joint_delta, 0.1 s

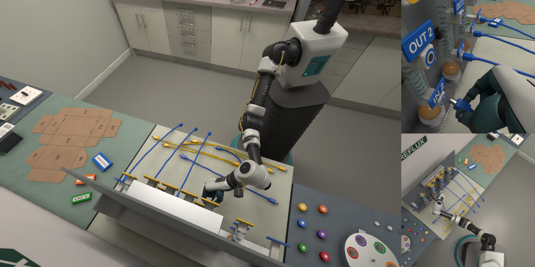R joints 41 26 65 -27 -89 118, 554 -589 928, 48 -32 -82, -54 -84 1, 3, tips 18 33 124, 16 57 125, 7 45 62, -10 43 56, -22 42 50. Torso joints 313. Base. Camera 730 -622 1679, -57 6 -82, 15 99 -4

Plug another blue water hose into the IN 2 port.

R499478539478494470497t499532485i506470484m500500500r500500500l500500500 B500500500
